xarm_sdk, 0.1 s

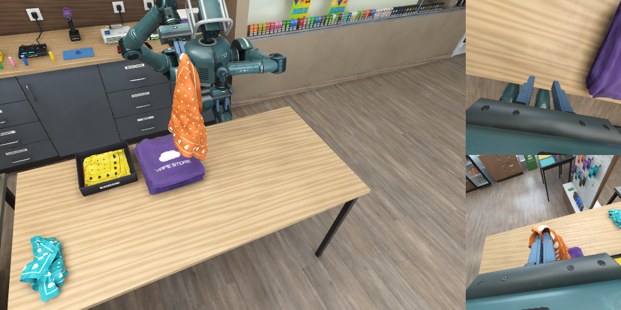R 517 -287 607, 79 -1 -62, -3 -100 -2, 3. L 334 -41 199, 11 0 -99, -1 -100 0, 35. Base. Camera 1446 -554 1102, -61 33 -72, 42 90 6
right.set_servo_cartesian([517.2, -287.0, 607.2, -178.0, -51.7, -3.5])
right.set_gripper_position(20)
left.set_servo_cartesian([334.1, -40.7, 198.7, 179.8, -6.2, -0.4])
left.set_gripper_position(271)
base.move(0.0, 0.0, 0.0)

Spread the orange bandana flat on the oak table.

right.set_servo_cartesian([516.8, -287.6, 607.4, -178.0, -51.8, -3.5])
right.set_gripper_position(0)
left.set_servo_cartesian([333.5, -40.9, 198.5, 179.9, -6.2, -0.4])
base.move(2.0, 30.7, 0.0)
